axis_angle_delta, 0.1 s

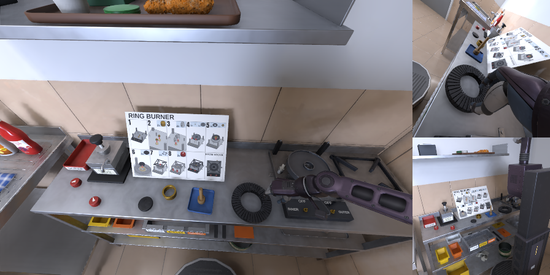R 377 -231 82, 0 7 -100, 31 95 7, 21, tips 13 16 104, 13 63 105, 5 36 62, -8 34 55, -18 33 50. Base. Camera 129 1 677, 67 4 -74, 5 -100 0

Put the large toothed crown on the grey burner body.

position: -0.2 0.2 -2.8; rotation: 0.65 -0.45 0.61 4.1; gripper: 3.4; thumb: -0.1 -0.9 0.1; index: -0.1 0.9 0.1; middle: 0.0 0.0 0.1; ring: 0.0 0.0 0.1; little: 0.0 0.0 0.1
base: 0.0 0.0 0.0
